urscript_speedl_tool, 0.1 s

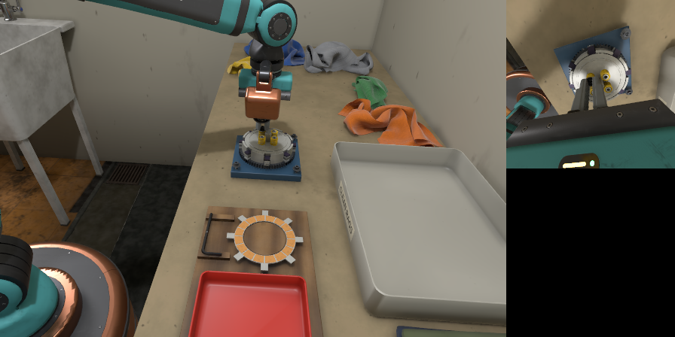R 36 365 650, 0 100 0, 100 0 -9, 9. Camera 460, 2 61 79, 100 -4 0

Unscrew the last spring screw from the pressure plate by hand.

speedl(in_tool([0.013, -0.001, 0.000, 0.02, -0.02, -2.07]), a=5)
rq_move(255)
